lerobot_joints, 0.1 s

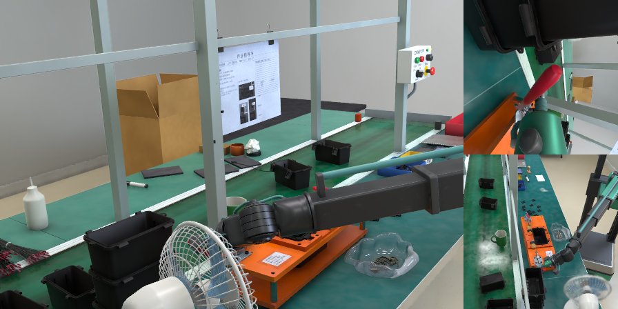R joints 18 84 198 210 -55 -48 -20, 967 -417 139, 40 -77 -50, 23 -44 87, 40. Torso joints 585. Camera 1320 589 643, -39 -88 -27, -91 42 -5
{"j1.pos": 17.7, "j2.pos": 83.6, "j3.pos": 198.0, "j4.pos": 209.6, "j5.pos": -54.9, "j6.pos": -48.3, "j7.pos": -20.2, "grip.pos": 100, "t1.pos": 585.0}

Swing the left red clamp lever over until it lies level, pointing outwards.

{"j1.pos": 16.6, "j2.pos": 82.0, "j3.pos": 208.0, "j4.pos": 219.5, "j5.pos": -56.6, "j6.pos": -48.3, "j7.pos": -17.6, "grip.pos": 100, "t1.pos": 585.0}
